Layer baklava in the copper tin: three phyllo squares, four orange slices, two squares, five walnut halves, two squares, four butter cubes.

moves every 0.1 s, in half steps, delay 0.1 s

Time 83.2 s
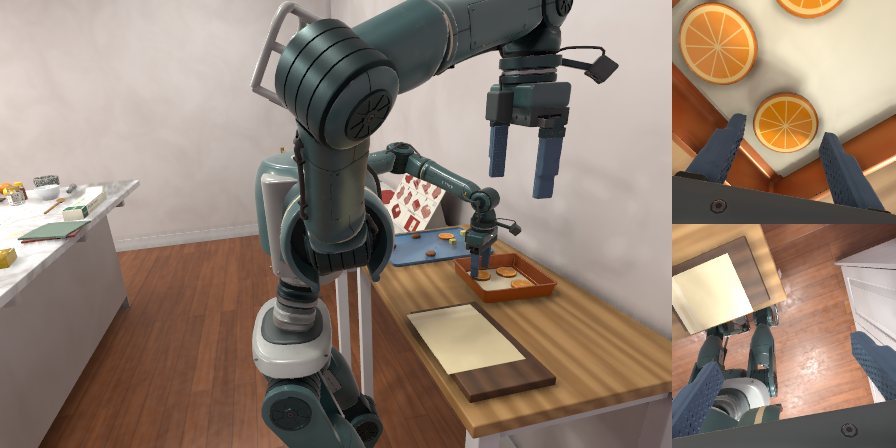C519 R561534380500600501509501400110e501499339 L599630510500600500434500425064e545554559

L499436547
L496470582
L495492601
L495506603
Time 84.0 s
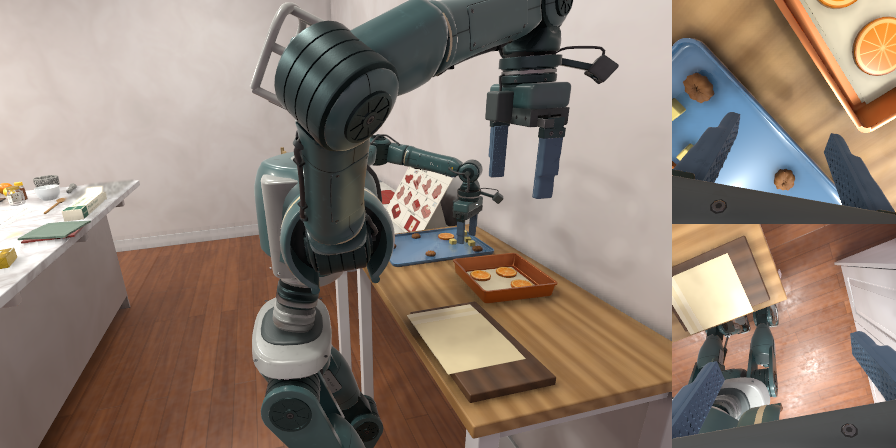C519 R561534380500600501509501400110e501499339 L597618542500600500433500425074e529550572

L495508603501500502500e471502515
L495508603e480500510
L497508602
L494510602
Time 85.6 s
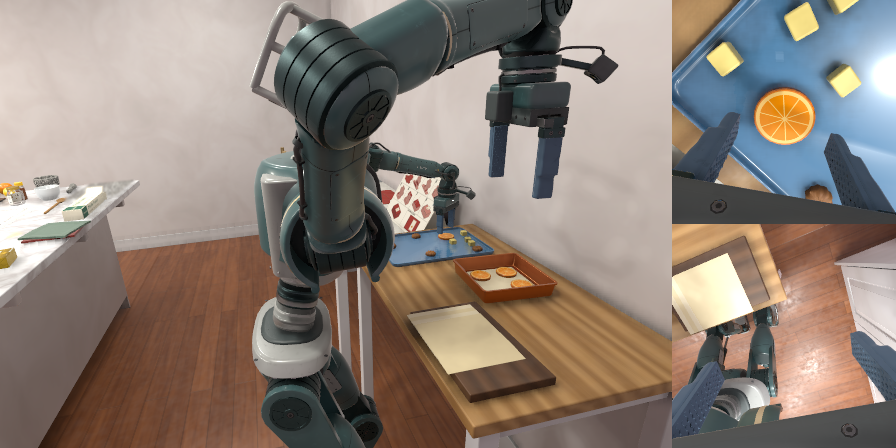C519 R561534380500600501509501400110e501499339 L595631590500600500434500425074e524557575

L502534499
L502522499
hold
hold
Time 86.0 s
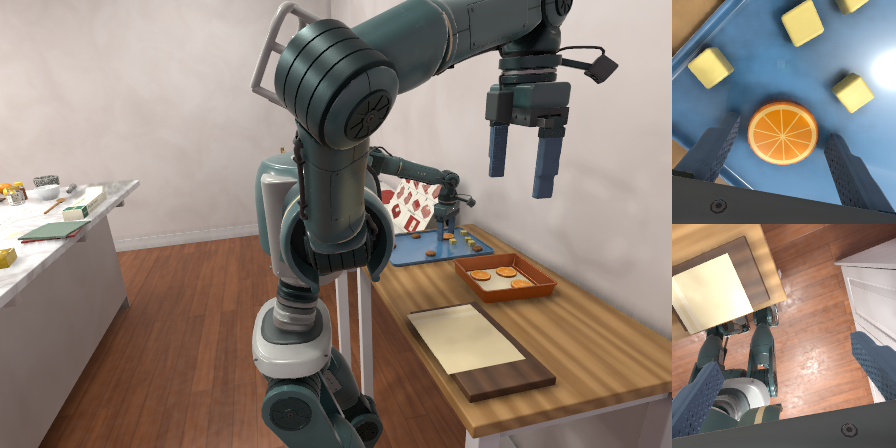C519 R561534380500600501509501400110e501499339 L595637590500600500434500425074e525559574

L498500501500500500480
hold
L500500500
hold
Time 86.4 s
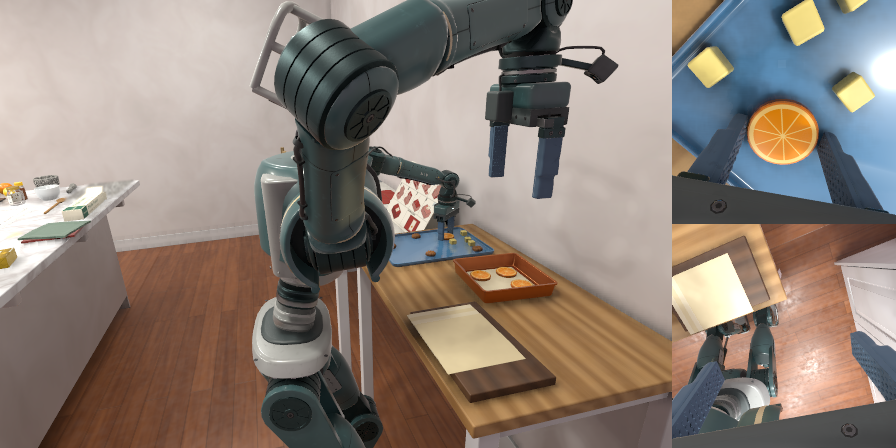C519 R561534380500600501509501400110e501499339 L595637590500600500434500425058e525560574

hold
L500502500
L500506500
hold
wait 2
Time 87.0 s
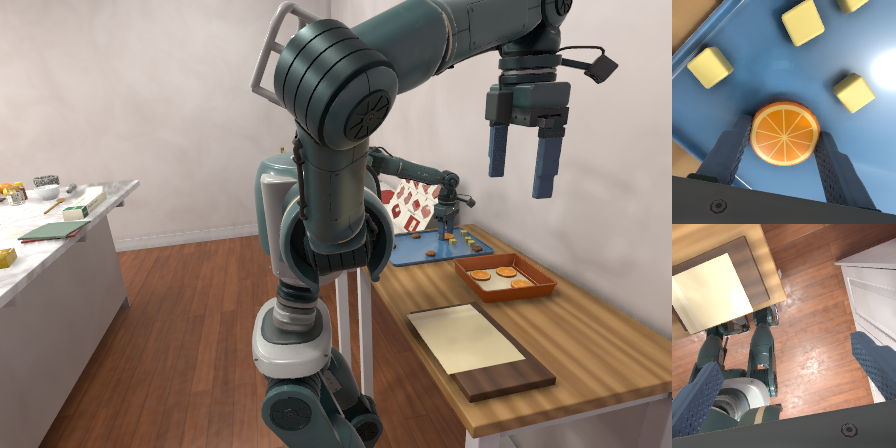C519 R561534380500600501509501400110e501499339 L595637590500600500434500425055e526560574

L500474500
L500442500
L501420494
L501420479e487464506
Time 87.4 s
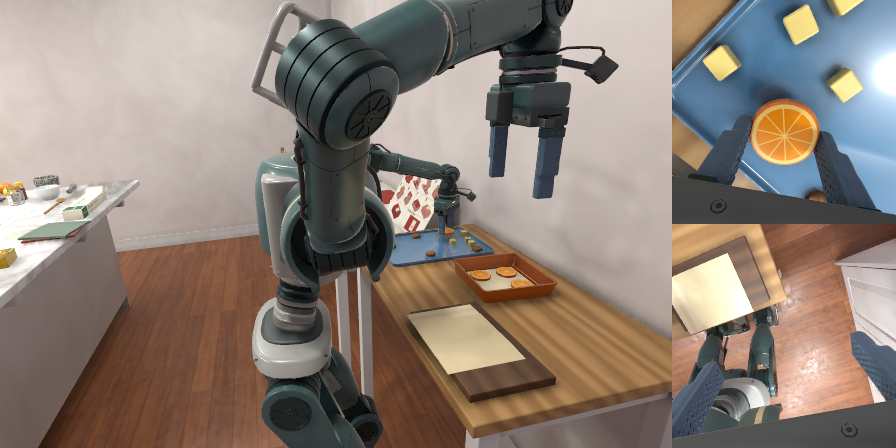C519 R561534380500600501509501400110e501499339 L595629590500600500434500425055e524558575

L504436451
L506458421
L506480401
L507494393
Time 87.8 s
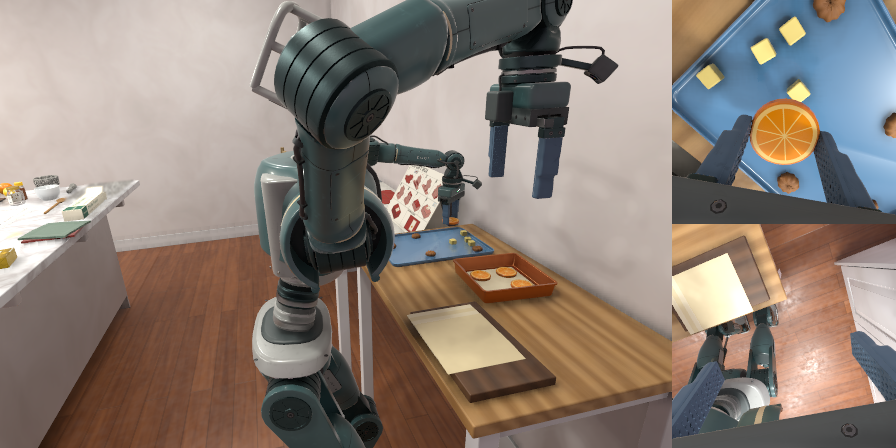C519 R561534380500600501509501400110e501498339 L596617578500600500433500425055e522552576

L509498391
L509500391
L506500391e528488483
L506500391
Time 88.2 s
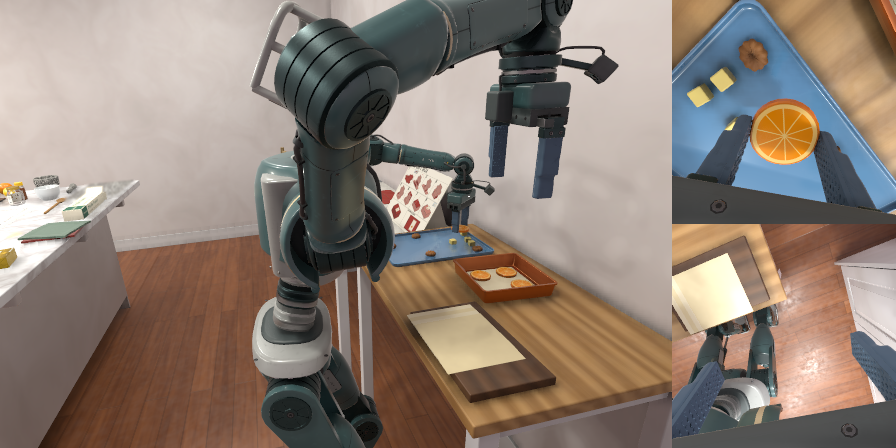C519 R561534380500600501509501400110e501498339 L598617554500600500433500425055e525551574

L507498393
L509498391
L507498390
L506500391
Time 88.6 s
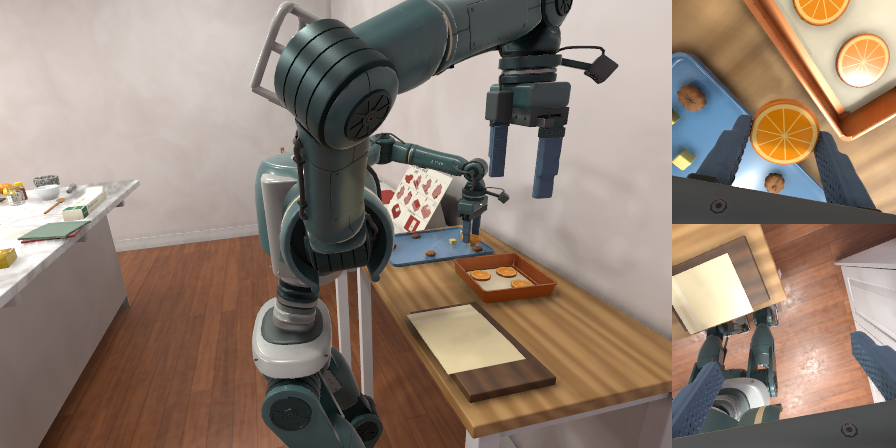C519 R561534380500600501509501400110e501499339 L599616531500600501434500425055e534549569

L505500394499500498500e548492457
L507498393e550492450
L507498393e551494445
L505500394e548498442
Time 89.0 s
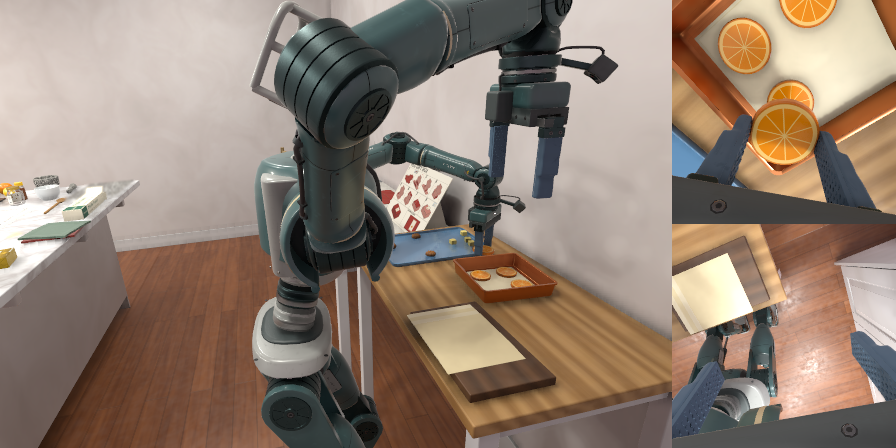C519 R561534380500600501509501400110e501498339 L600616508500600501434500425055e544547559

L507498408e542496444
L505498429e533496451
L502498460
L500500487
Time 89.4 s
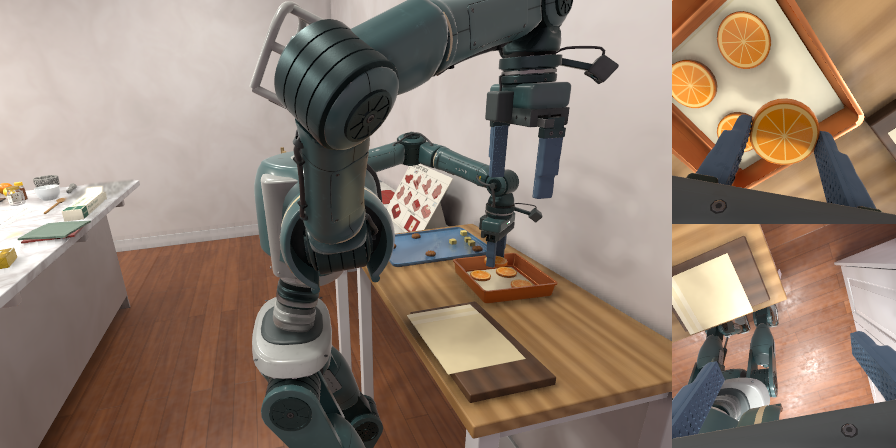C519 R561534380500600501509501400110e501499339 L601616490500600501433500425055e554547547

hold
hold
L501528502
L500558500
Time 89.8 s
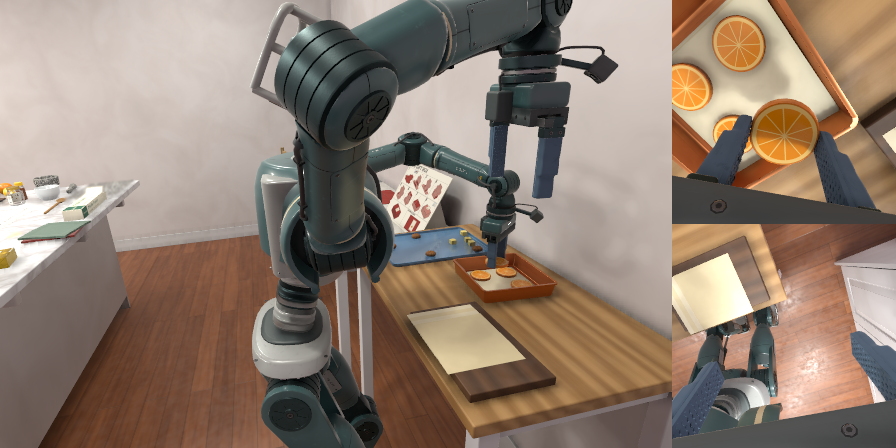C519 R561534380500600501509501400110e501499339 L601616490500600500434500425055e554547546

L498574501
L500572500
L500562500
L500546500
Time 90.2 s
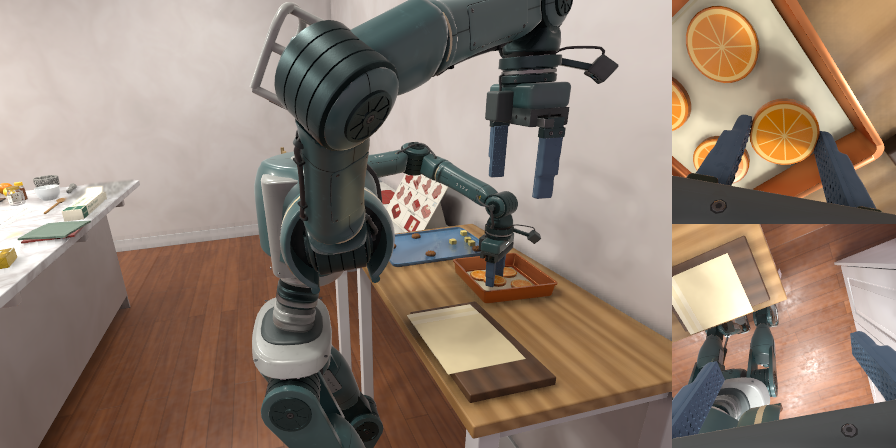C519 R561534380500600501509501400110e501499339 L601632490500600500434500425055e556554545

L498524501
hold
L500500500
hold
L500500500500500500509
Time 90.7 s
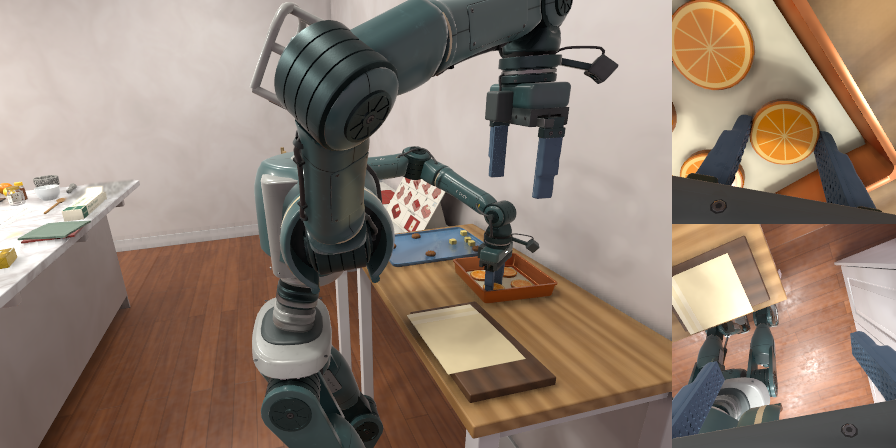C519 R561534380500600501509501400110e501499339 L601636490500600500434500425055e556557545

hold
hold
hold
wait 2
L500476500
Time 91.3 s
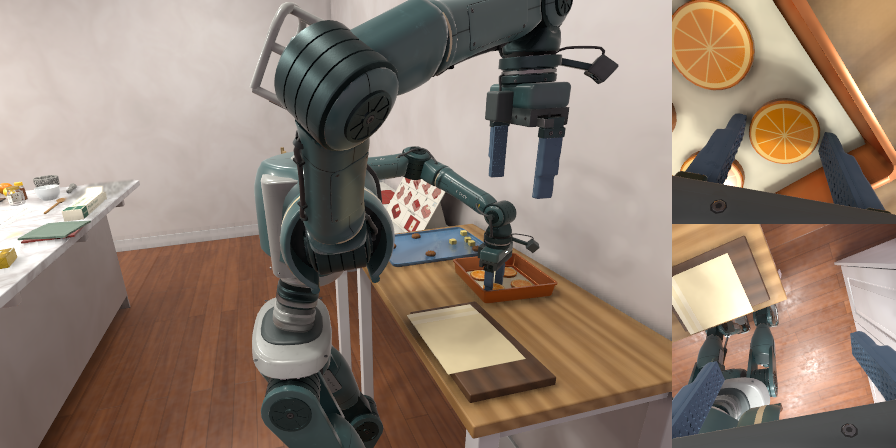C519 R561534380500600501509501400110e501499339 L601636490500600500434500425064e556557545

L500448500
L502424499
L502412499
L501406502
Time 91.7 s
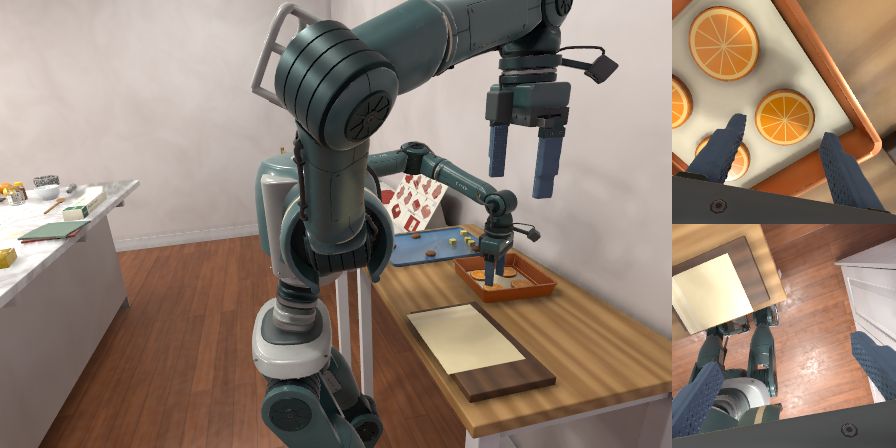C519 R561534380500600501509501400110e501499339 L601626490500600500434500425064e555552546

L500406500e491452505
L499420498e493458501
L500440497e494470499
L500468500
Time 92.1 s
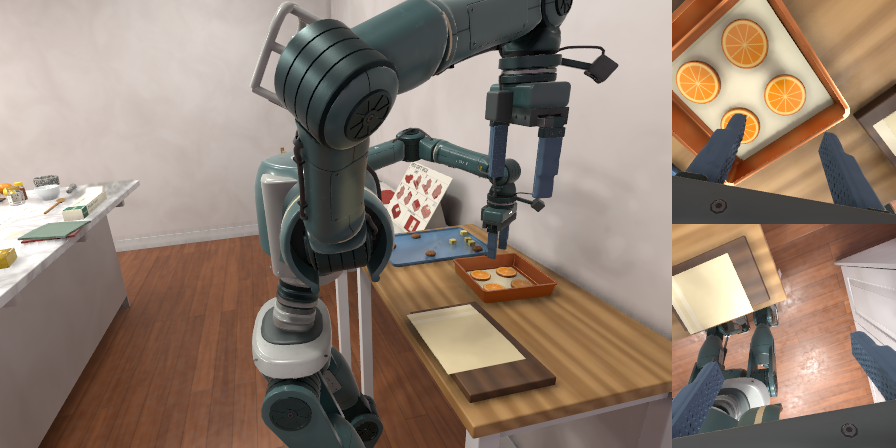C519 R561534380500600501509501400110e501499339 L601607490500600500433500425064e553543547

hold
hold
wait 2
B500500499
B498499493
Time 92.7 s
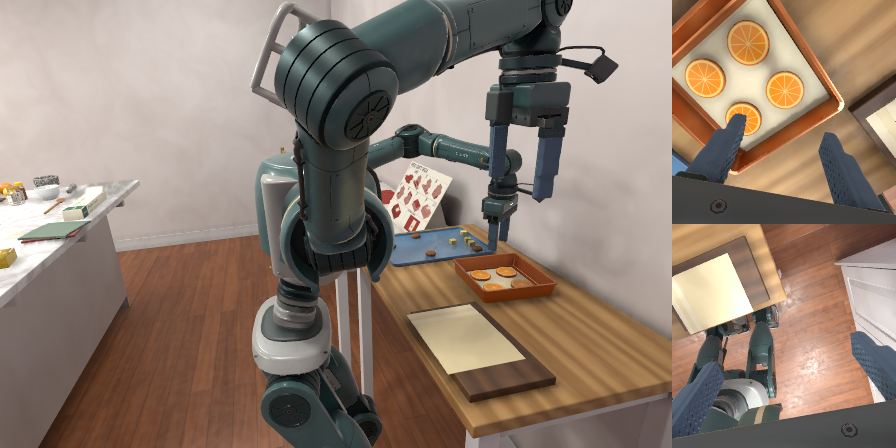C519 R561534380500600501509501400110e501499339 L601603490500600500433500425064e553541547

B495497482
B491494468
B487492455
B484490445
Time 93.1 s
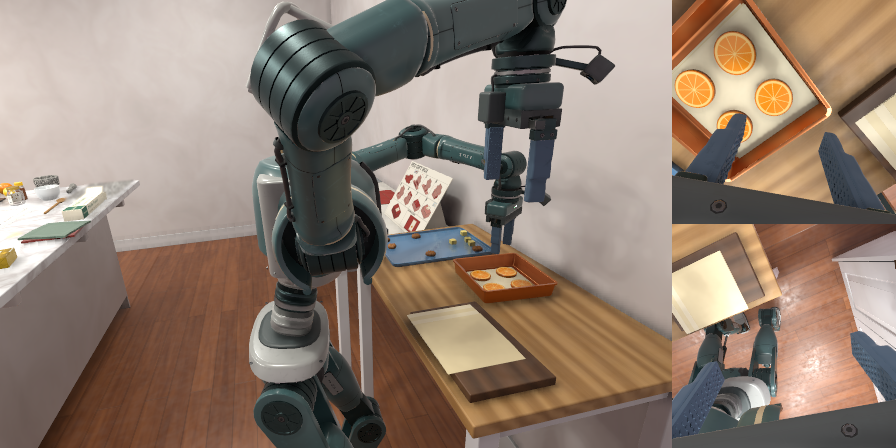C519 R555534375500600500503500400110e493499337 L602603482500600500430500429064e556541542

B481489436
B479488429
B478488425
B478487424
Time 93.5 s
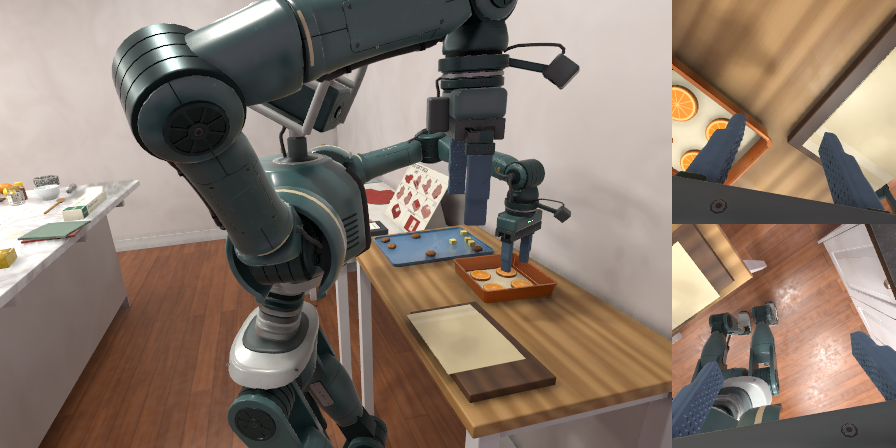C519 R533534357500600501485501401110e465499331 L598603454500600500418500443064e565541521

B478488425
B479488427
B481489433
B483490441
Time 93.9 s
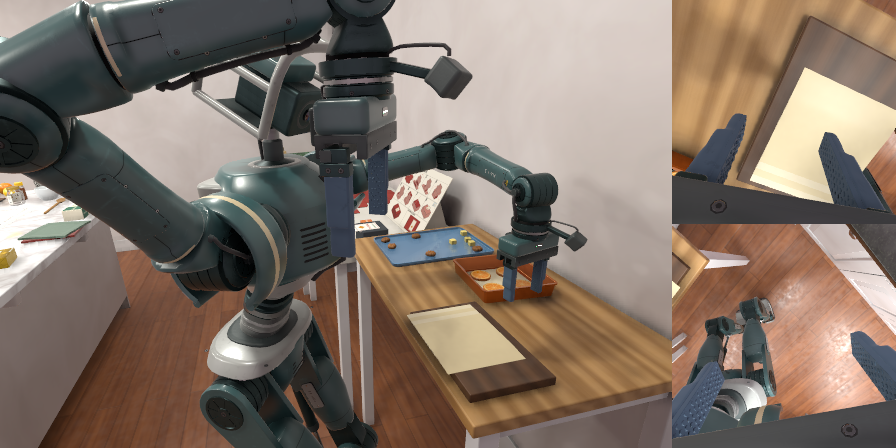C519 R502534342500600501463501407110e430499332 L587603422500600500407500463064e570541495

B486492451
B489494463
B493496475
B497498488
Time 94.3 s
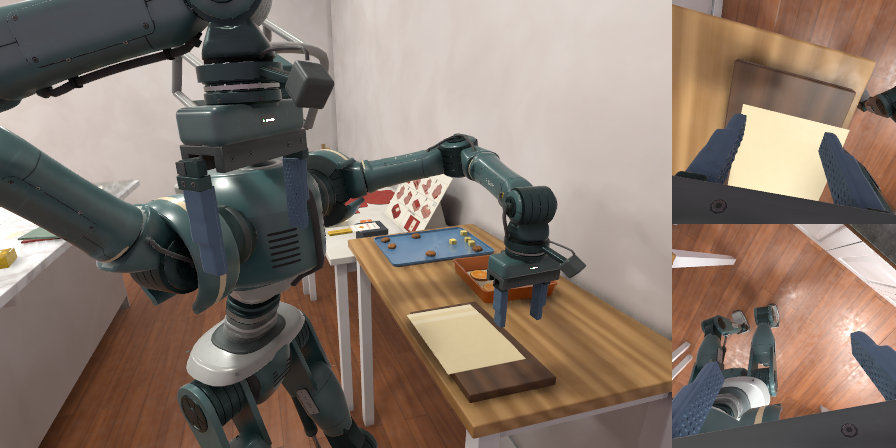C519 R479534336501600501449501414110e407499337 L576603402500600500403500478064e570541477

hold
hold
hold
hold
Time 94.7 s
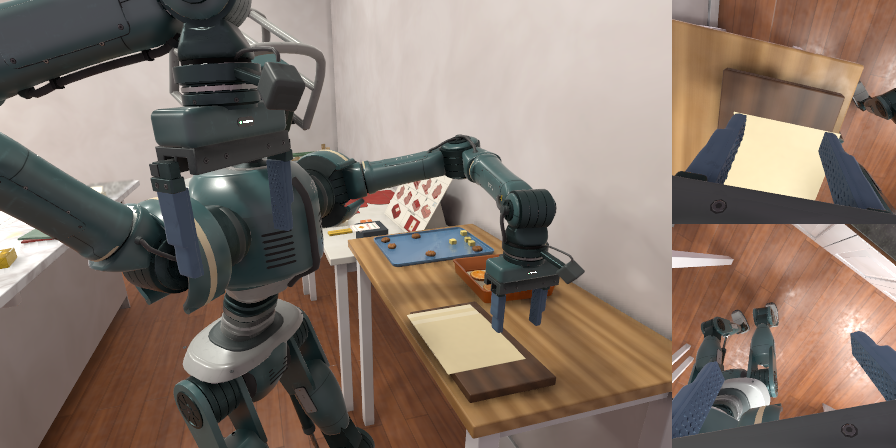C519 R477534336500600501448501415110e404499338 L575603400500600500402500480064e570541474

hold
hold
L483506498505488493470
L465512497510476484500
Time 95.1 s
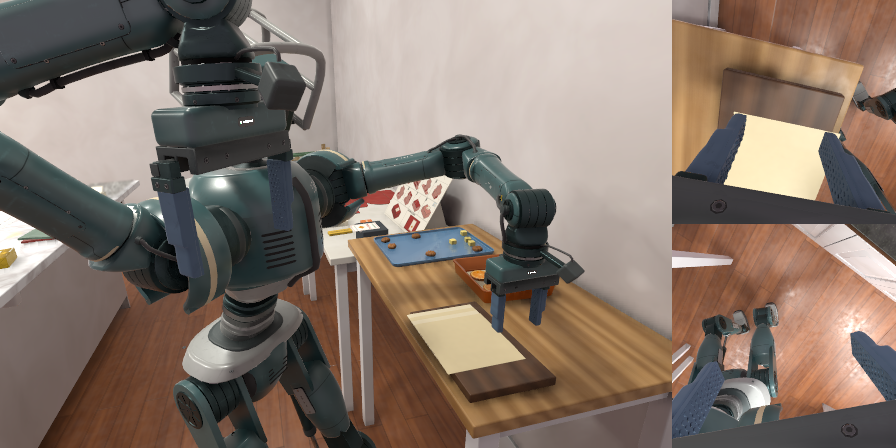C519 R477534336500600501448501415110e404499338 L575603400500600500402500480064e570541474

L458514495512472480500
L458514495511470481500
L458514498512470483500
L458514498514470482500
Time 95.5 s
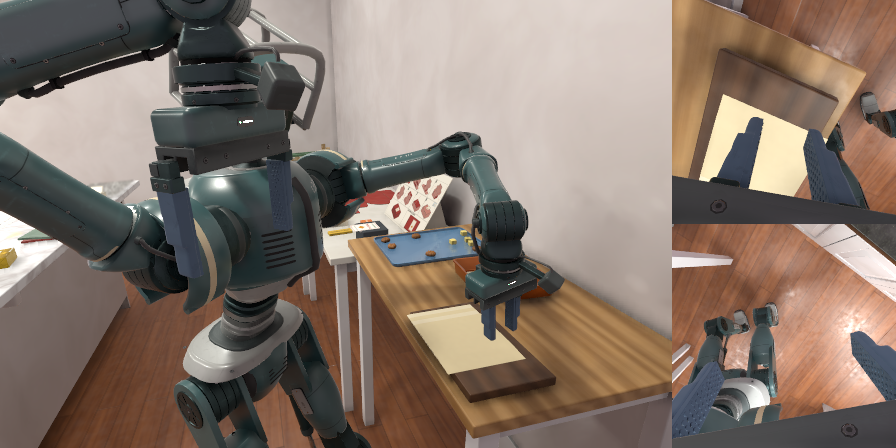C519 R477534336500600501448501415110e404499338 L566606399512599509409515462034e568538467

L458512498514472482500
L458512498512472483500
L458512498512470483500
L456514496512470483500
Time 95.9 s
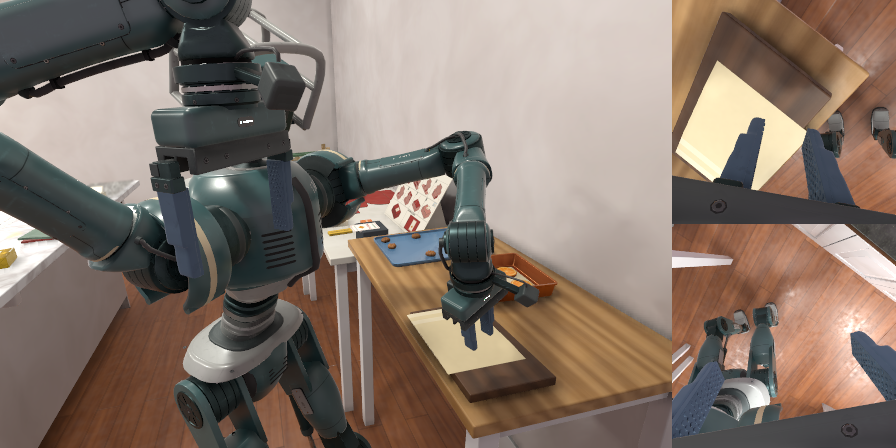C519 R477534336500600501448501415110e404499338 L557609399522595522422531446034e565536456

L455514498512470483500
L456516499514470482500
L461526505514472482500
L467538513510474484500
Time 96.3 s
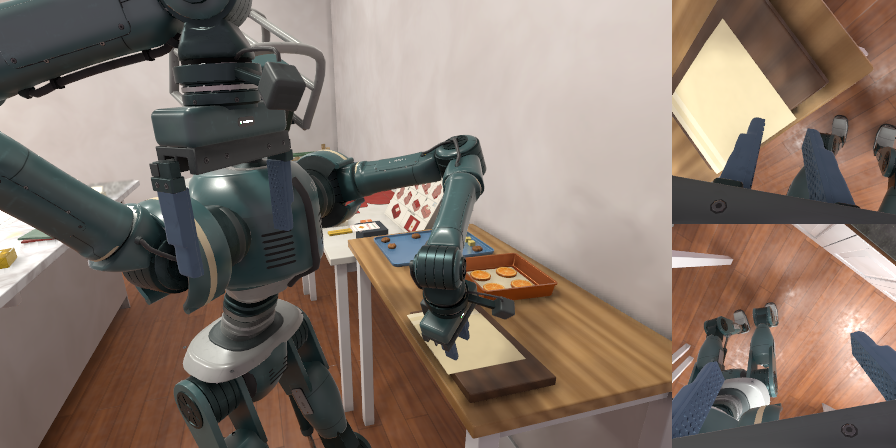C519 R477534336500600501448501415110e404499338 L548612398527589537441546434034e560537443

L486548521507482489500
L504548525503492495500e502518496
L506532518
hold
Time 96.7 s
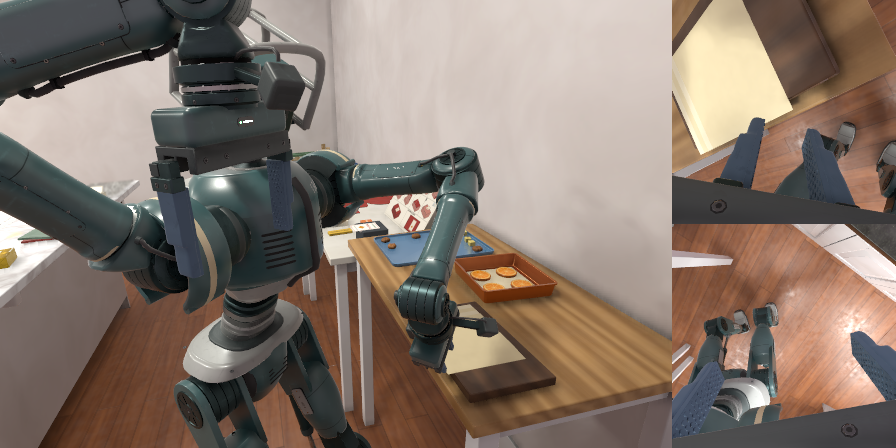C519 R477534336500600501448501415110e404499338 L544621402530584546454555430034e557542438

hold
hold
L507518509
L512538519
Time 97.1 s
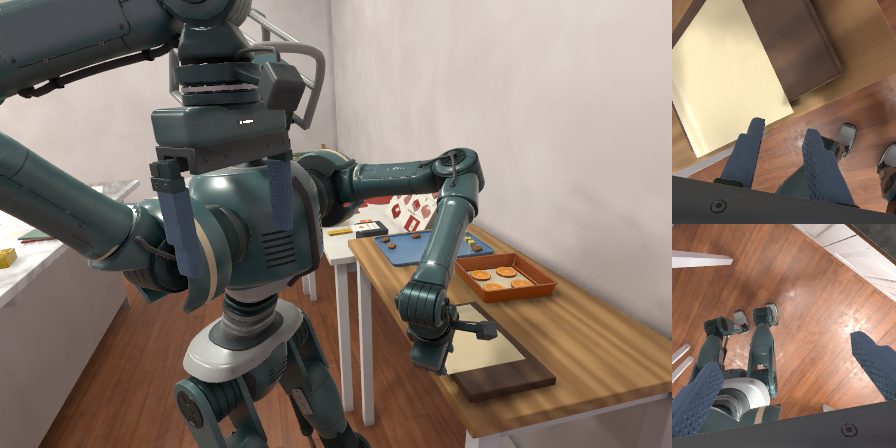C519 R477534336500600501448501415110e404499338 L545623403530584546454554430034e558542438

L513542523
L513534520
L511532517
L511530517
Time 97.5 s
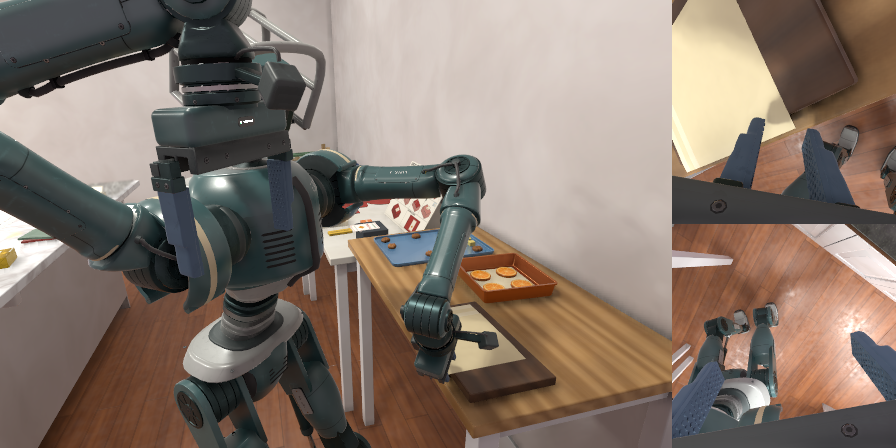C519 R477534336500600501448501415110e404499338 L548631407529584546454554430034e560546440

L508518514
L507504509
L505490506
L502482503
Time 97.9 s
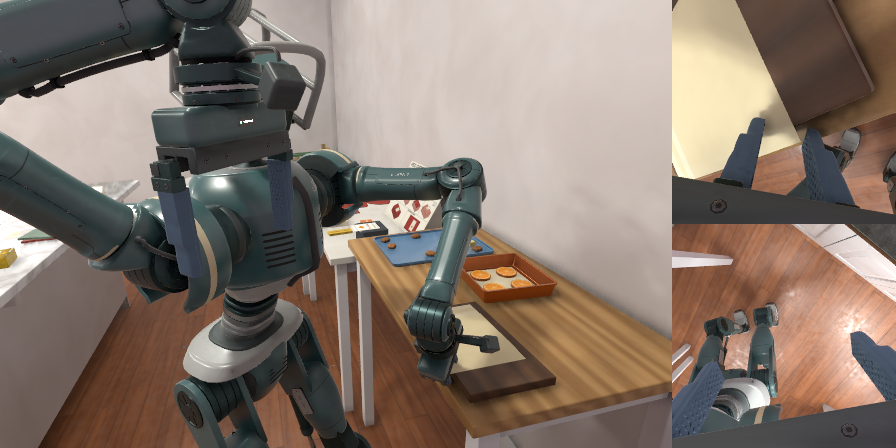C519 R477534336500600501448501415110e404499338 L549634410529584546454554429034e561548442

L501480502
L502480503
hold
hold
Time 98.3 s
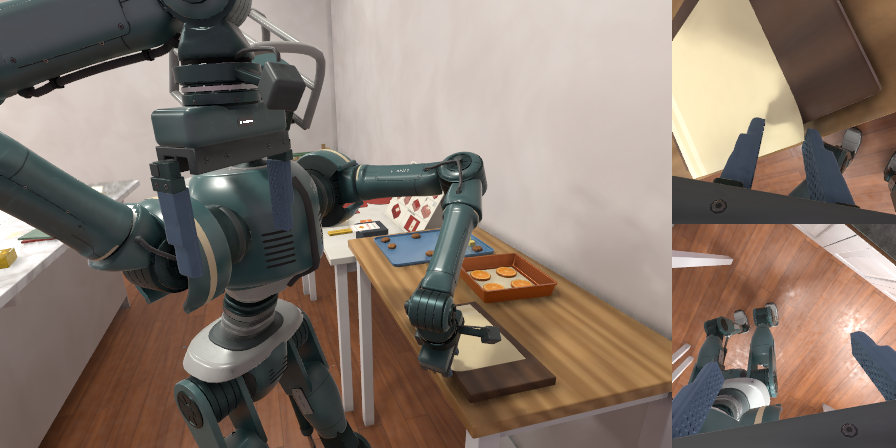C519 R477534336500600501448501415110e404499338 L550630411530584545454554429034e561545444

L500500500
L500500500500500500495
hold
L500500500500500500495
L500500500500500500495
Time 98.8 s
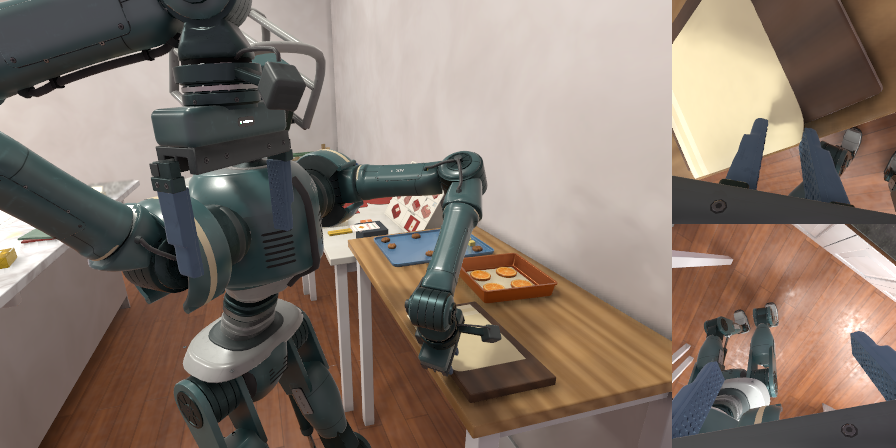C519 R477534336500600501448501415110e404499338 L550630411530584546454554429028e562545444

hold
L500500500500500500495
hold
L500500500500500500495
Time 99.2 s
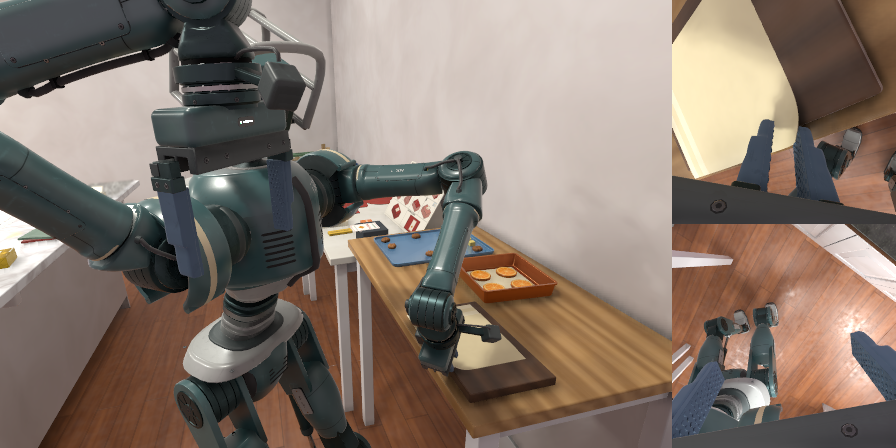C519 R477534336500600501448501415110e404499338 L550630411530584546454554429019e562545444

hold
L500500500500500500496
hold
L500500500500500500497
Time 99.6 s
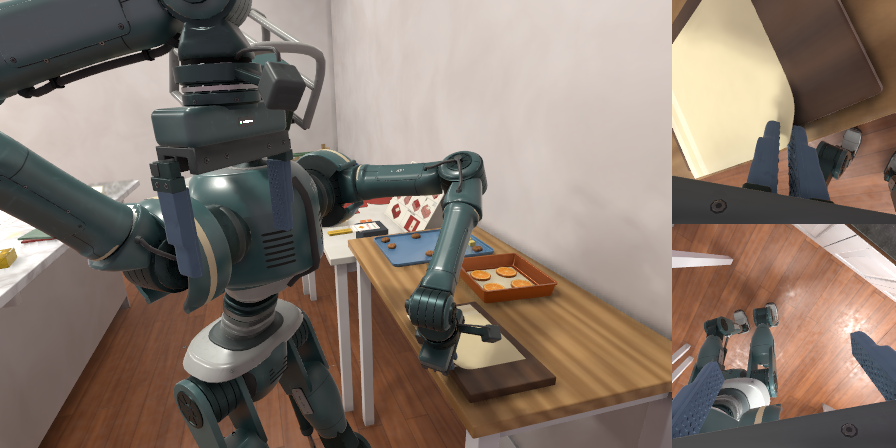C519 R477534336500600501448501415110e404499338 L550630411530584546454554429010e562545444

hold
L500500500500500500497
hold
hold
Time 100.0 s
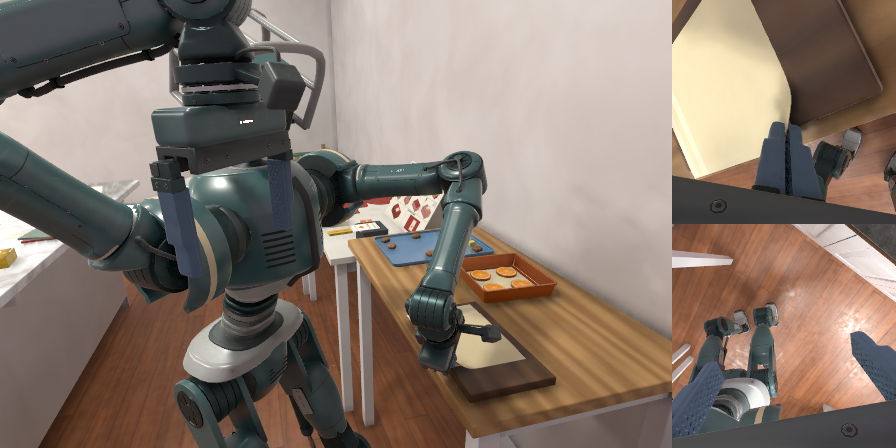C519 R477534336500600501448501415110e404499338 L550630411530584546454554429002e562545444

L506472511
L514442524
L519426531500500500505
L522422531
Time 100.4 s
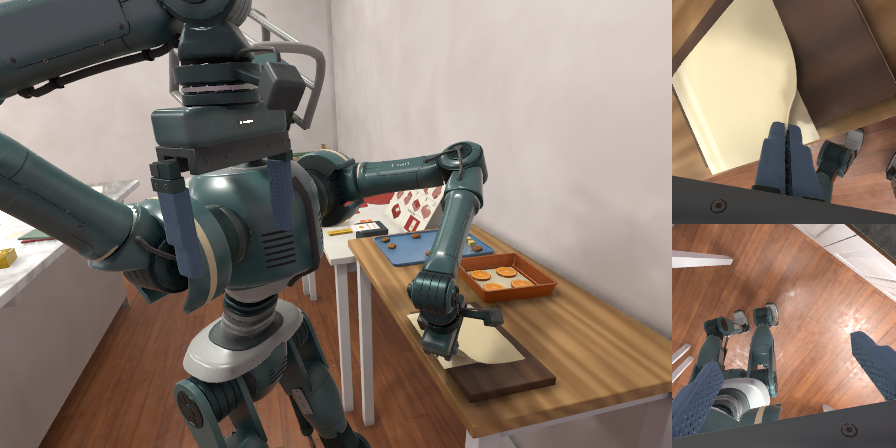C519 R477534336500600501448501415110e404499338 L552622414530584545454554429002e563541448

L521418529
L519416528500498500500
L515410522498498501500
L510402515497500502500
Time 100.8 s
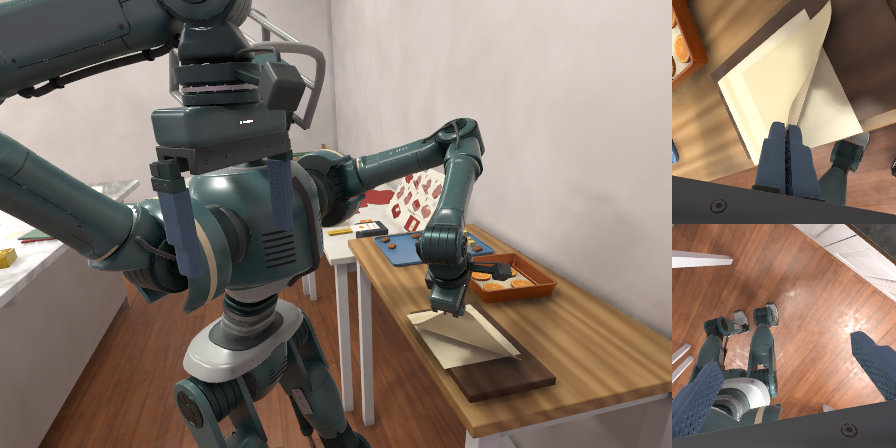C519 R477534336500600501448501415110e404499338 L556604420529584545455554429002e564530459

L505396506497500502500e477432539
L502394503495500504500e466426532
L504392505495500504500e462426535
L510396513495500504500e463436544
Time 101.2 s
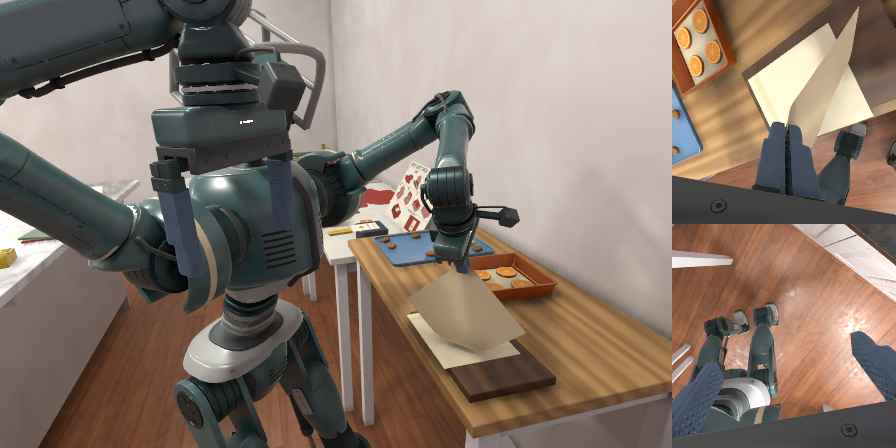C519 R477534336500600501448501415110e404499338 L557582422527587542453550427002e560517468

L527416537495500504500e468450563
L546440561495502504500e477470584
L558468579497502502500e493496595
L562488588498502501500e502518596
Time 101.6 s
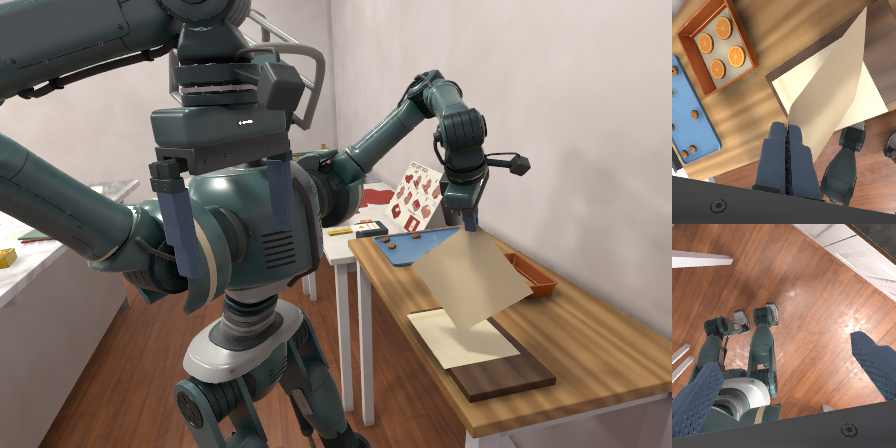C519 R477534336500600501448501415110e404499338 L564565431525589538451546426002e553506482

L563498590498502501500
L563500590498502501500
L563500590
L563502590500502500500
